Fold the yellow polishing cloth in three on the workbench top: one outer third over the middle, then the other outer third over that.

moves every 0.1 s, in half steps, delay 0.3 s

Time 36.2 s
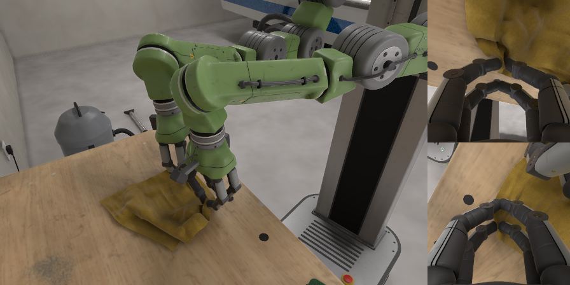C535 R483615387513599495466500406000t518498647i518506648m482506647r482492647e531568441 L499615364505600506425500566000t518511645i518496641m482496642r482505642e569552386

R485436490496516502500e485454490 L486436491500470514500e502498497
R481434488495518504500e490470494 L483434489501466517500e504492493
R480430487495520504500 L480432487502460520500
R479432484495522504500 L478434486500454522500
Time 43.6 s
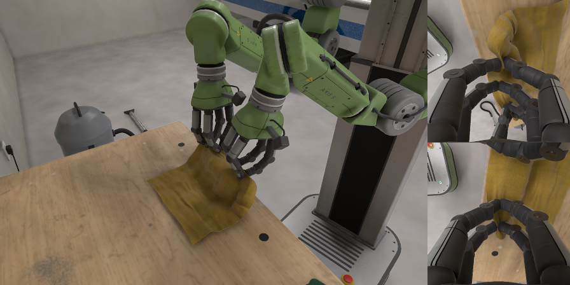C535 R501606397502599484428490432000t518498647i518507648m482506647r482492647e549577456 L515607376478598502407479470000t518511645i518497641m482496642r482505642e593584396

R508510505507520485500e492480497 L508510503513480487500
R489494495507542485500e480472487 L489492488507456493500
R475484487505556492500 L472484480504442498500
R469486482503560495500 L467486477502438501500
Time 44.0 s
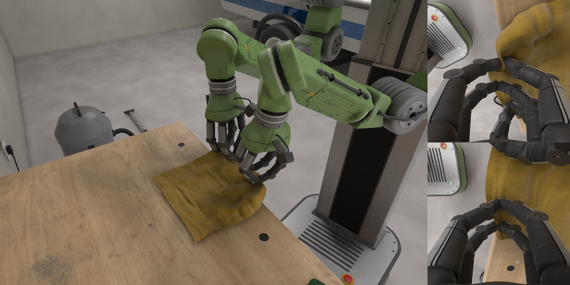C535 R509615401509599487429498430000t518498647i518506648m482506647r482492647e554581460 L523615380493599513404497472000t518512645i518497641m482496642r482505642e595582396

R461486480501558498500 L459486472501442503500
R457492478500550500500 L454490468500450504500
R459504479499532502500 L454504468500468504500
R465518480e476500482 L459518474
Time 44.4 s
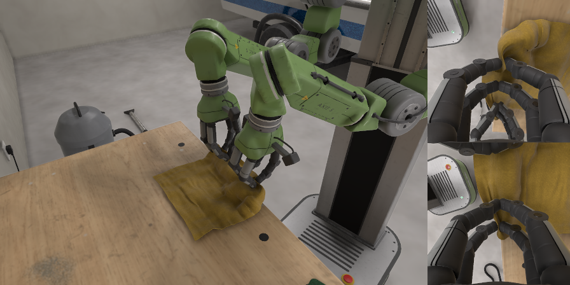C535 R504613399512598487410506458000t518498647i518507648m482506647r482492647e549578457 L518613377491598515420501440000t518511645i518497641m482496642r482505642e591582393

R475526484 L470526481499498502500
R486524489 L480524487m500529480
R493514496 L492514495
hold
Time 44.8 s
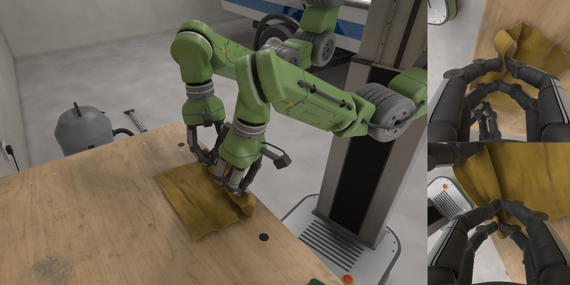C535 R496614395509598485402506481000t518498647i518507648m482506647r482492647e543580453 L509614371486598512437500422000t518511645i518497641m482496642r482505642e584583389

hold
hold
hold
hold
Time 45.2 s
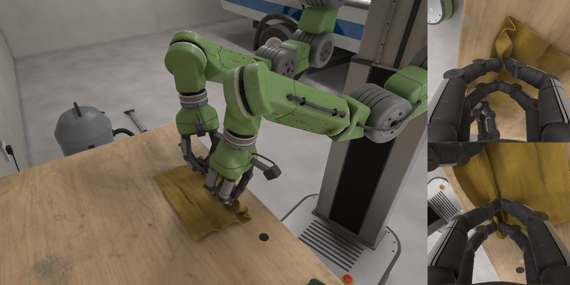C535 R493618393509598485402506481000t518498647i518507648m482506647r482492647e542581452 L505618369485598512437500422000t518511645i518497641m482496642r482505642e582582388

hold
L503498499
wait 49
R502500501497492508500t500530478i500455464m500458468r500542468 L503498499494508506500t500474485i500528482m500528481r500471481
R498500499493484515500t500518488i500469479m500472481r500529481 L500498496490516512500t500484492i500516492m500517491r500483491
R492500497492488516500t500494497i500497494m500499495r500502495 L495500492490512515500t500501499i500494502m500495501r500504501
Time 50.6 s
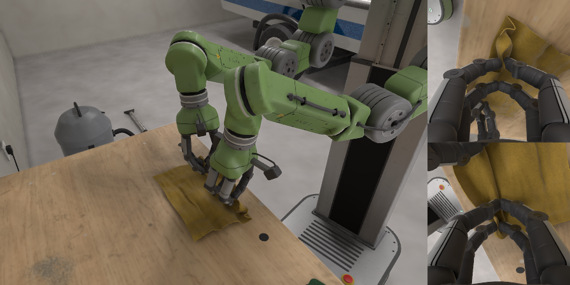C535 R493618393509598485402506481000t518498647i518507648m482506647r482492647e542581452 L505618369485598511437500422000t518511645i518497641m482496642r482505642e582583388

R483500497493496512500t500479500i500517498m500518499r500484499 L488500485491504514500t500513502i500479506m500480505r500519505
R474502493495502508500t500480500i500520499m500521500r500481500 L482502479495498508500t500514502i500476506m500480504r500519504
R468500491497502505500t500485501i500518502m500519502r500482502 L477502476497498505500t500512502r500515503
R465500492m500508501r500492501 L477500473t500504501i500493501
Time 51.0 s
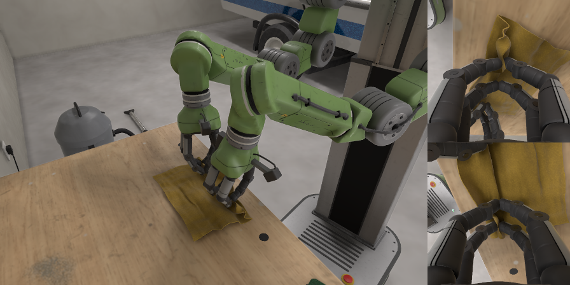C535 R492618393503598481404498474000t518495646i518506647m482507646r482492646e544584453 L504618368479598508432491427000t519512645i518496641m482494642r482506642e584585389

R462498493m500501500r500498500 L476500471
R462498493i500501500m500499500r500501500 L477498469t500499500
R462496493 L477494469
R465486492 L478484472
